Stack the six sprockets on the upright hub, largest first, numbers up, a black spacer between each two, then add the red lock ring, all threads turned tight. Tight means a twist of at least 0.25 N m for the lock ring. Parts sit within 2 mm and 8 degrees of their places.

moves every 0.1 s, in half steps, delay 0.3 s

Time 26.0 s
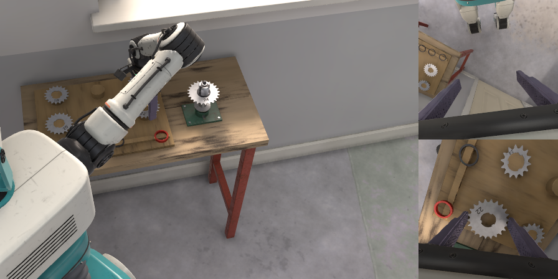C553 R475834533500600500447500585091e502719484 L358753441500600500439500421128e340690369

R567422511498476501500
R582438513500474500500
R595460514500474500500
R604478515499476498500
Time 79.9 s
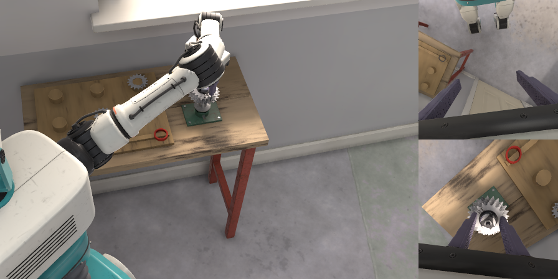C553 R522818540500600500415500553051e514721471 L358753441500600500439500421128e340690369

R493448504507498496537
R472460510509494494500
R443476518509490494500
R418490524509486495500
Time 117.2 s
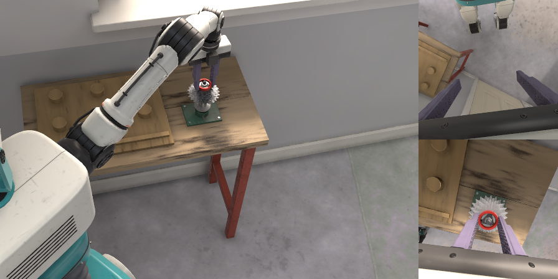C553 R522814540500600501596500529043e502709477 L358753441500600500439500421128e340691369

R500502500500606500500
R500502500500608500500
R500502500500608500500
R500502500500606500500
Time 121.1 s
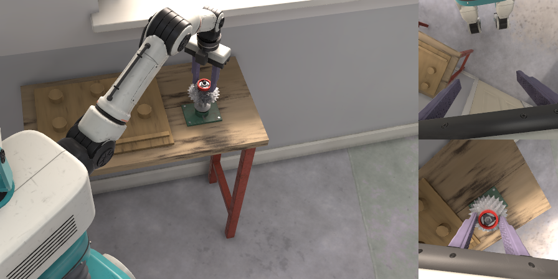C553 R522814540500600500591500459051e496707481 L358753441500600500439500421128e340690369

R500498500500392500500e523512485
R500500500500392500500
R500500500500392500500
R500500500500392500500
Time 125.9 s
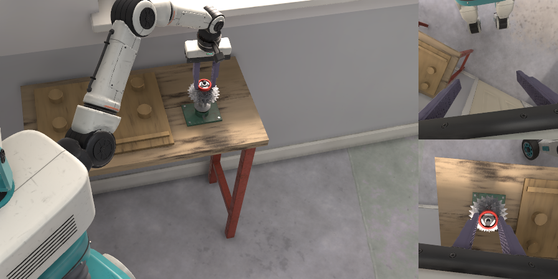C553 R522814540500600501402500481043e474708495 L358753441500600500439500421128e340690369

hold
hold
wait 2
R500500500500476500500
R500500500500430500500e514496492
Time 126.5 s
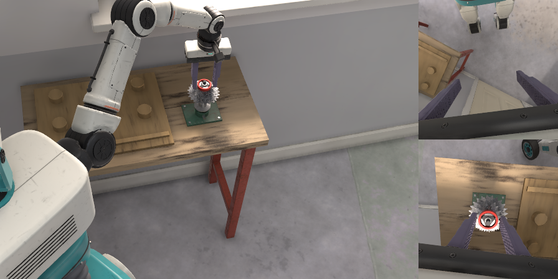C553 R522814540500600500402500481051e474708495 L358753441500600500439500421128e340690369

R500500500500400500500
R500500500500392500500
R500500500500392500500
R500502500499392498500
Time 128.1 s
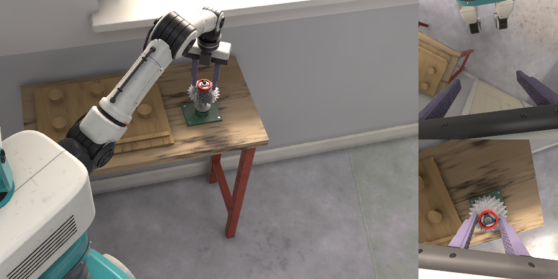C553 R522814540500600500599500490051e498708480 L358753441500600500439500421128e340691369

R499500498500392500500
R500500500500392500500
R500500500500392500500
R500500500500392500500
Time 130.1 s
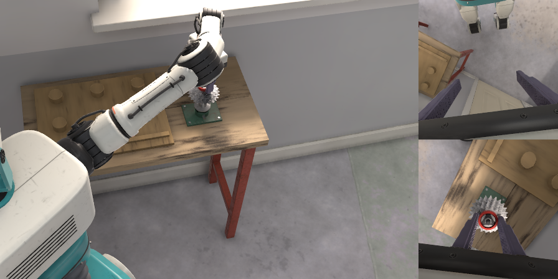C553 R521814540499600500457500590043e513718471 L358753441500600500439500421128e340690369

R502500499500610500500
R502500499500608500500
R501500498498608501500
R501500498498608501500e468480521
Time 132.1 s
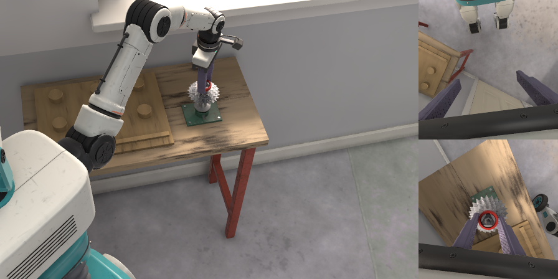C553 R522814540500600501454500411043e483706489 L358753441500600500439500421128e340690369

R500500500498584501500
R500500500498540501500
hold
hold
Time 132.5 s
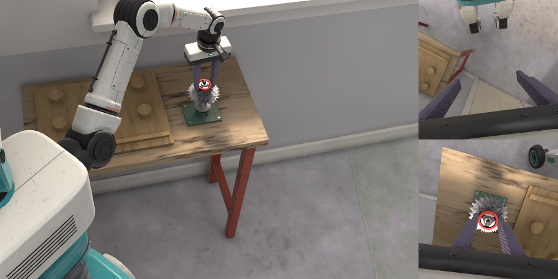C553 R522814540500600501404500472043e476708494 L358753441500600500439500421128e340690369

R500500500500500500510
R500500500500500500508
hold
hold
R500500500500492500500
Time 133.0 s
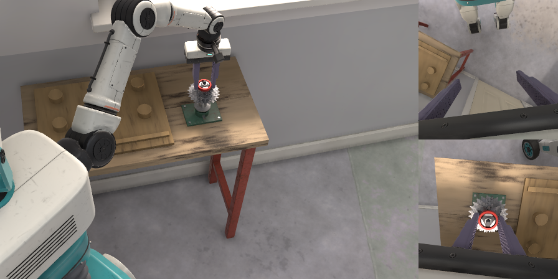C553 R522814540500600500402500482043e474709495 L358753441500600500439500421128e340690369

R499500498500454500500
R499500498500412500500
R500500500500394500500
R501500502500392500500
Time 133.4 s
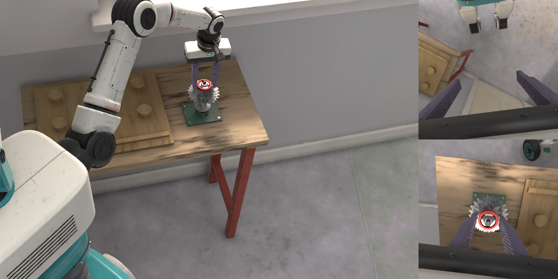C553 R522814540500600500406501467051e476708494 L358753441500600500439500421128e340690369

R500500500500392500500e527496484
R500500500500392500500
R500500500500392500500
R500500500500392500500
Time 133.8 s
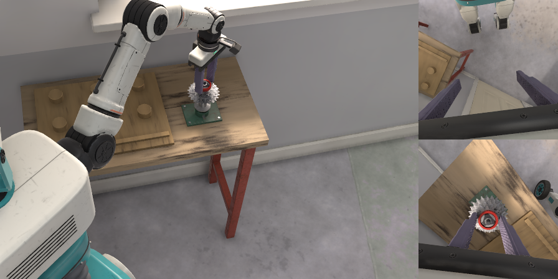C553 R522814540500600500451500413051e481707490 L358753441500600500439500421128e340690369

R500500500500392500500
R500500500500392500500
R500500500500392500500
R500500500502392499500
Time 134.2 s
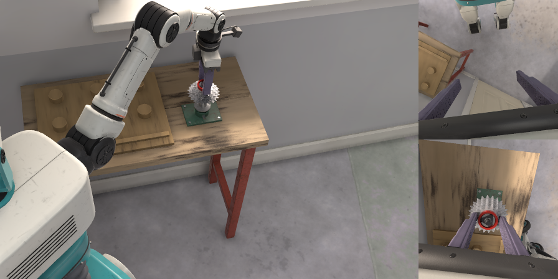C553 R522814540500600500531500405051e488706486 L358753441500600500439500421128e340691369

R500500500502392499500
R499500498500392500500
R500500500500392500500
R500500500500392500500
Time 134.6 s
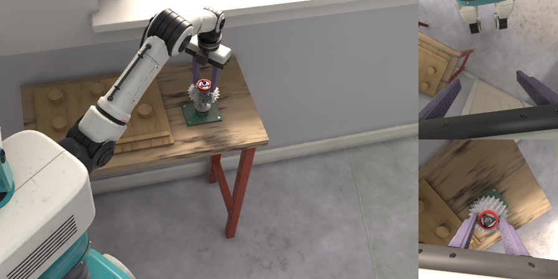C553 R522814540500600500591500459051e495707482 L358753441500600500439500421128e340691369

R500500500500392500500
R500500500500392500500
R500500500500392500500
R500500500500392500500
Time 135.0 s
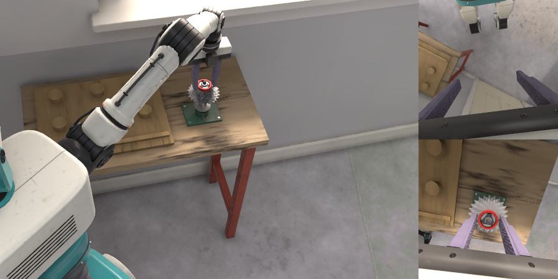C553 R522814540500600500587500550051e504711476 L358753441500600500439500421128e340691369

R500500500500392500500
R500500500500392500500
R500500500500392500500
R499500498500392500500
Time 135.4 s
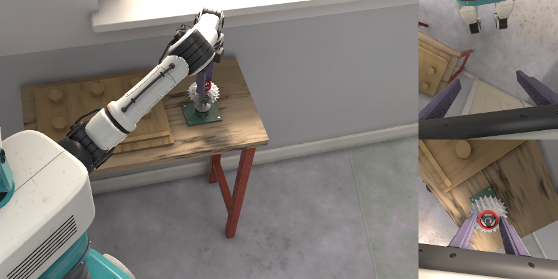C553 R522814540500600500532500595051e508714474 L358753441500600500439500421128e340691369

R500500500500392500500
R500500500500392500460
R500500500499392498460
R500500500501400498460
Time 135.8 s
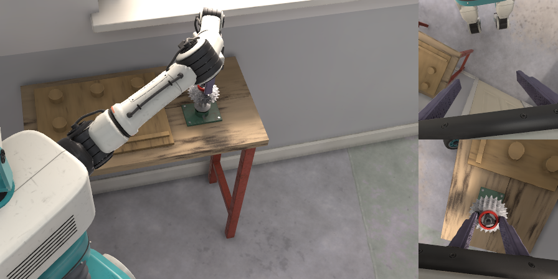C553 R522814540500600500451500587051e513718471 L358753441500600500439500421128e340691369

R500500500500438500500
R500500500500486500460
R500500500500544500490
R500500500500588500490
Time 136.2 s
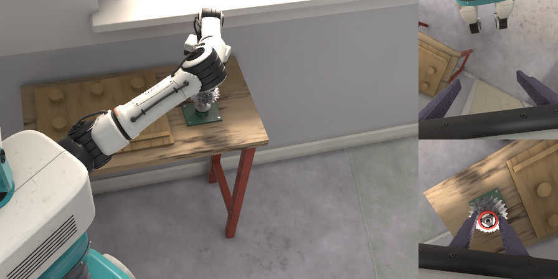C553 R522814540500600500405500530043e516722469 L358753441500600500439500421128e340690369

R500500500500606500490
R500500500501610502500
R500500500501610502500
R500500500500608500500
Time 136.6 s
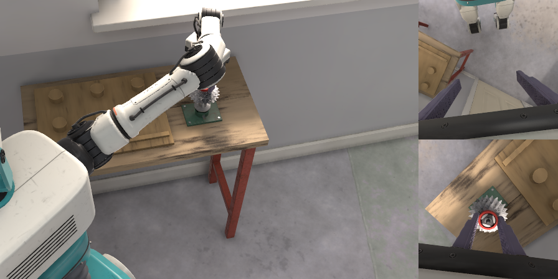C553 R522814540500600500424500565043e515721469 L358753441500600500439500421128e340690369

R502500499500608500500
R502500499500608500500
R502500499500608500500
R502500499500610500500
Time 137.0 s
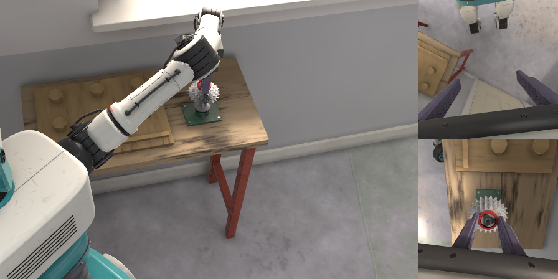C553 R521814540500600500508500600043e510715472 L358753441500600500439500421128e340690369

R501500498500610500500
R499500498500608500500
R499500498498608501500
R499500498498608501500
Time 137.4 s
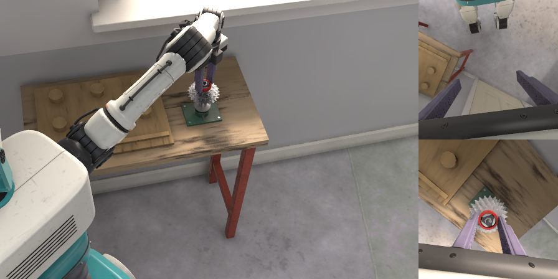C553 R522814540500600500573500569043e506712475 L358753441500600500439500421128e340690369

R499500498498608501500
R499500498498608501500
R499500498498608501500e463488523
R499500498498608501500
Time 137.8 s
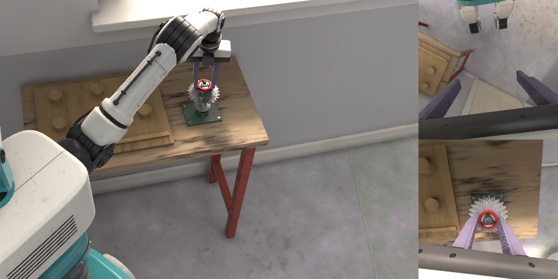C553 R522814540500600501600500493043e501709478 L358753441500600500439500421128e340690369

R499500498500608500500
R499500498500608500500
R499500498500610500500
R499500498500610500500
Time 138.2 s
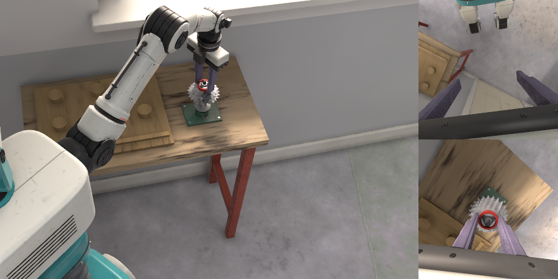C553 R522814540500600500562500421043e493707483 L358753441500600500439500421128e340690369

R499500498501608502500
R499500498501608502500
R498500501500608500500
R498500501500608500500
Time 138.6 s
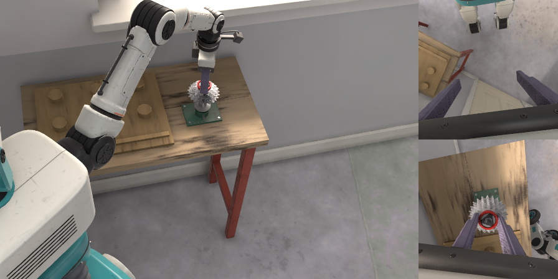C553 R522814540500600500483500401043e486706488 L358753441500600500439500421128e340690369

R500500500500608500500
R500500500500600500500
R500500500500562500500
hold
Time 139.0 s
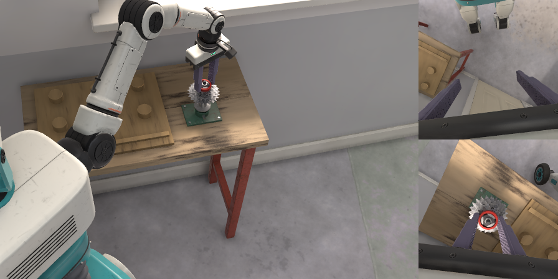C553 R522814540500600500416500446043e479707492 L358753441500600500439500421128e340690369

hold
R500500500500500500500
hold
R500500500500500500510
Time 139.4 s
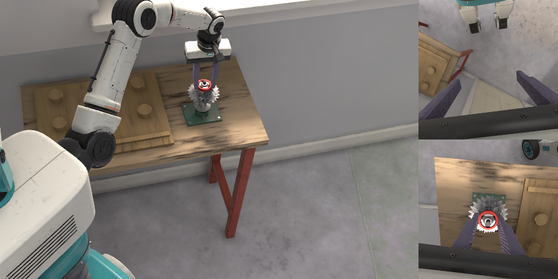C553 R522814540500600500402500482043e475709495 L358753441500600500439500421128e340690369

R500500500500500500508
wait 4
R500500500500492500500
R500500500500454500500
R500500500500412500500
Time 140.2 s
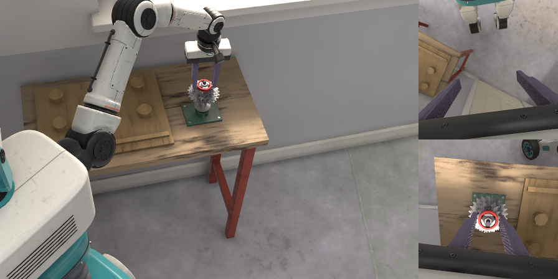C553 R522814540500600501402500482051e475709495 L358753441500600500439500421128e340690369

R500500500500394500500
R500500500500392500500
R500500500500392500500
R500500500500392500500
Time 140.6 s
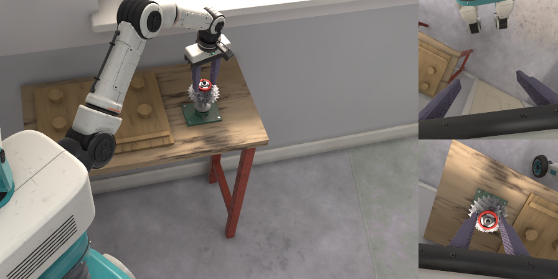C553 R522814540500600500420500440051e478707493 L358753441500600500439500421128e340690369

R500500500499392498500
R500500500499392498500e524498483
R500500500500392500500
R500500500501392502500
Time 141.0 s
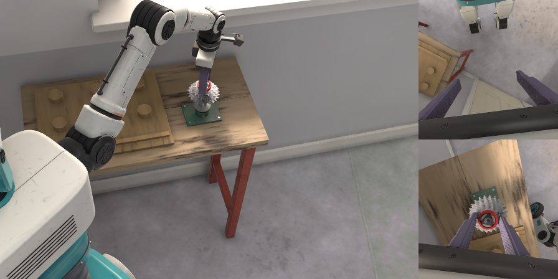C553 R522814540500600500490500400051e486706488 L358753441500600500439500421128e340690369

R500502500500392500500
R500502500500392500500
R500500500500392500500
R500498500502394499500
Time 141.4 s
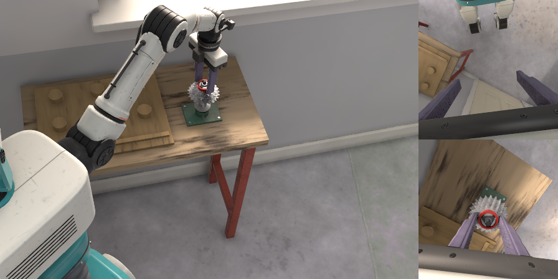C553 R522814540500600500567500426051e492707484 L358753441500600500439500421128e340690369

R499500498500392500500
R500500500500392500500
R501500502500392500500
R500500500500392500500
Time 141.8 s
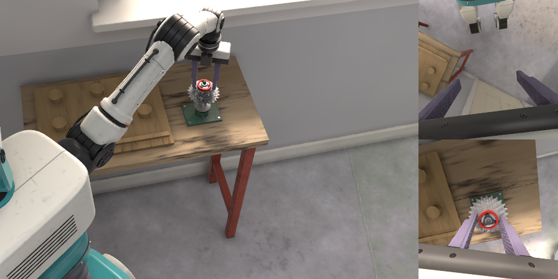C553 R522814540500600500600500500051e499708479 L358753441500600500439500421128e340690369

R500500500500392500500
R499500498500392500500
R500500500500392500500
R500500500500392500500
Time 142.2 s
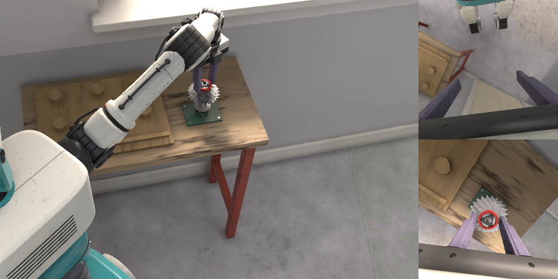C553 R522814540500600500559500580051e507713474 L358753441500600500439500421128e340690369

R502500499500392500500
R500500500499392498500
R500500500499392498500
R498502501500392500460
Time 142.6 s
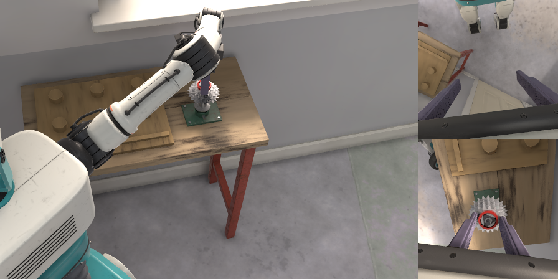C553 R522814540500600500491500600051e511716472 L358753441500600500439500421128e340690369

R500502500500392500460
R500500500500400500460
R500500500500438500500
R500500500500486500490
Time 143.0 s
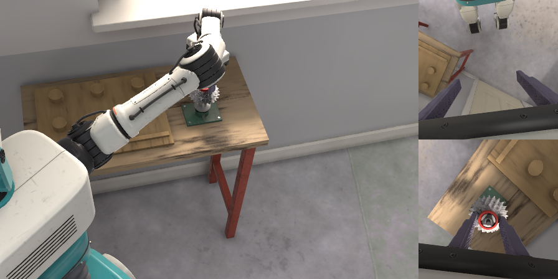C553 R522814540500600500420500560051e515720470 L358753441500600500439500421128e340690369

R500500500500542500490
R500500500500588500490
R500500500498606501500
R500500500498608501500
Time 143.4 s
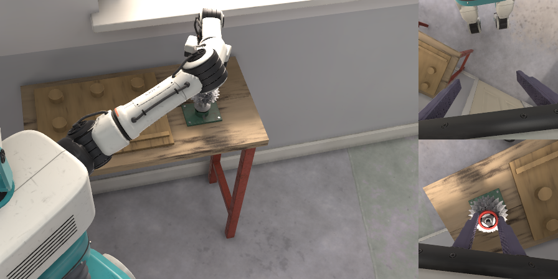C553 R522814540500600500405500533043e516723469 L358753441500600500439500421128e340690369

R500500500500608500500
R500500500500608500500
R499500498500608500500
R499500498500608500500
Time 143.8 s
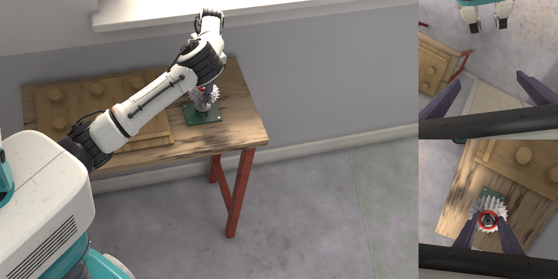C553 R522814540500600500457500590043e513719470 L358753441500600500439500421128e340690369

R499500498500608500500
R500500500498608501500
R500500500498608501500
R499500498500608500500
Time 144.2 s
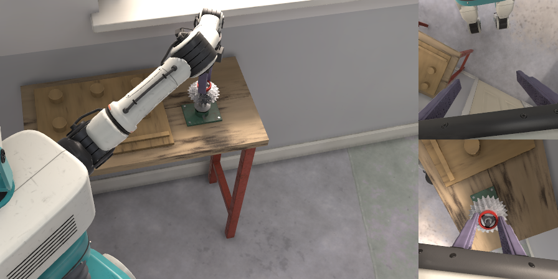C553 R522815540500600501547500588043e508714473 L358753441500600500439500421128e340690369

R499500498500608500500
R499500498500606500500
R499500498498606501500
R499500498499608502500
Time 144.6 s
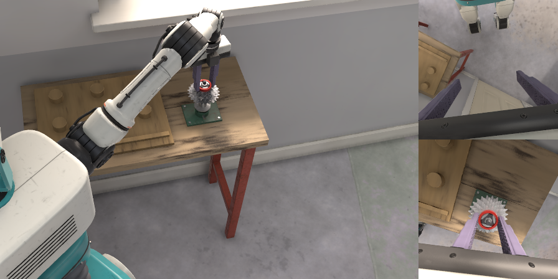C553 R522815540500600500594500535043e504711476 L358753441500600500439500421128e340690369

R499500498501610502500e465488522
R500500500500612500500
R501500502499612498490
R502500501500612500490
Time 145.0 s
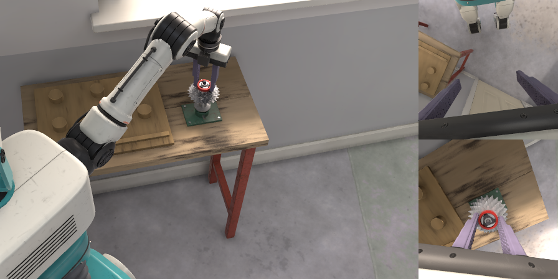C553 R522815540500600500590500457043e498708480 L358753441500600500439500421128e340690369

R500500500500612500490
R499500498500612500490
R500500500500612500490
R502500499498612501490
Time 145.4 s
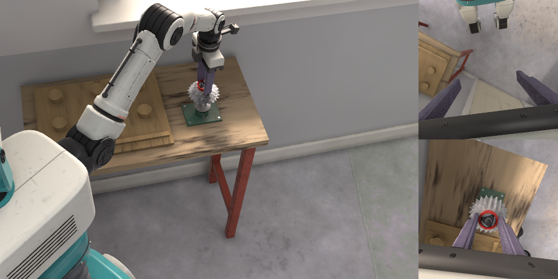C553 R522815540499600500530501404044e490706485 L358753441500600500439500421128e340690369

R502500499498612501490
R500500500500604500490
R498500501502564499490
R500500500500526500490
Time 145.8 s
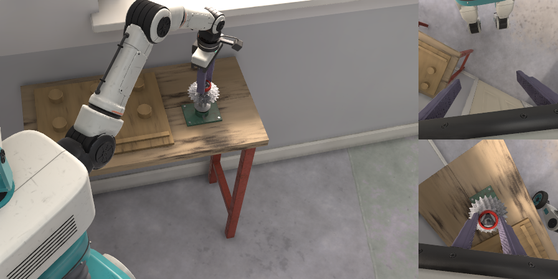C553 R522815540500600500449499414044e483707490 L358753441500600500439500421128e340690369

R499500498500508500490
R499500498500502500490
hold
hold
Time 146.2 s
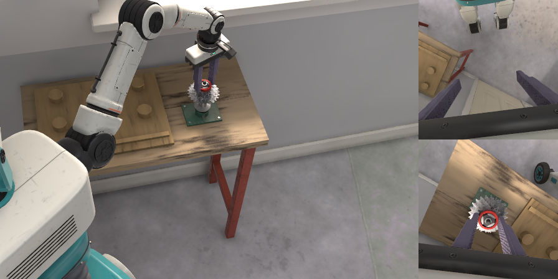C553 R522815540500600500420500440044e479707492 L358753441500600500439500421128e340690369

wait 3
R499500498500528500500
R499500498498552501500
R499500498498538501500
R500500500500514500500
hold
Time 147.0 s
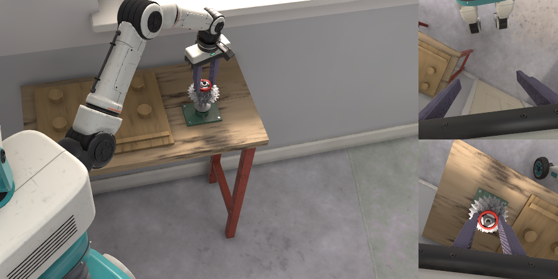C553 R522815540500600501413500451044e478707493 L358753441500600500439500421128e340690369

hold
R500500500500502500513
hold
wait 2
R500498500500502500540
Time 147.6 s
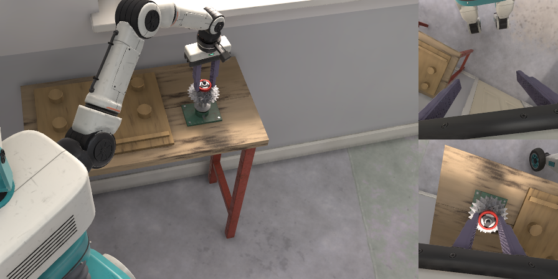C553 R522815540500600500408500460043e477708494 L358753441500600500439500421128e340690369

R500486500500502500540
R500468500500500500523
R500440500
R500420500
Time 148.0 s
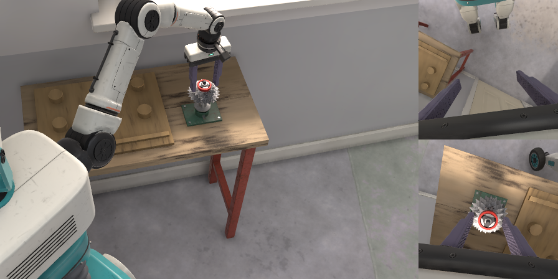C553 R522815540500600500408500461077e477708494 L358753441500600500439500421128e340690369

R500412500
R500416500
R500434500
R500458500
